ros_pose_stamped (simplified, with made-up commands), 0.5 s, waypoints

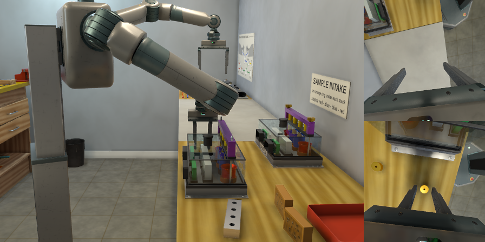R 519 -59 29, 0 0 -100, -92 40 0, 50. L 750 276 327, 0 0 -100, -89 46 0, 128. Base. Camera -164 -1388 483, 39 89 -22, 92 -40 0
right_pose: {position: {x: 0.5191, y: -0.0594, z: 0.0286}, orientation: {x: 0.547, y: -0.837, z: -0.001, w: 0.001}}
right_gripper: {position: 0.0497}
left_pose: {position: {x: 0.7496, y: 0.2764, z: 0.3269}, orientation: {x: -0.521, y: 0.853, z: -0.001, w: 0.000}}
left_gripper: {position: 0.1280}
base: {forward: 0.0000, left: 0.0000, turn_left: 0.000}

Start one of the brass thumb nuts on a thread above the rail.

right_pose: {position: {x: 0.5194, y: -0.0592, z: 0.0153}, orientation: {x: 0.547, y: -0.837, z: -0.001, w: 0.001}}
left_pose: {position: {x: 0.7498, y: 0.2764, z: 0.3268}, orientation: {x: -0.521, y: 0.853, z: -0.001, w: 0.000}}
